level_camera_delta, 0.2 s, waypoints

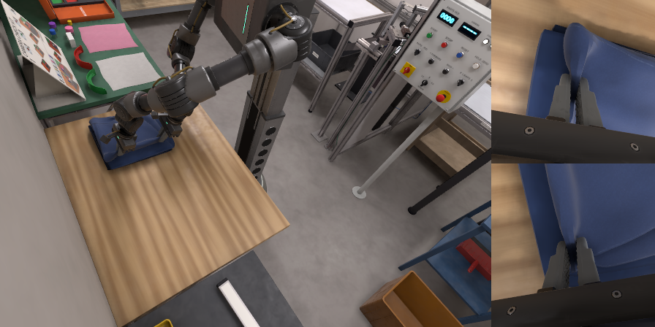R -199 984 835, -43 90 -10, -55 -18 81, 11. L -346 983 737, -31 95 0, -55 -18 82, 8. Base. Camera 1048, 14 79 60, 98 -18 0

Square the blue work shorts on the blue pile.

R506506494500500499497 L503505495500500500497 B500500501
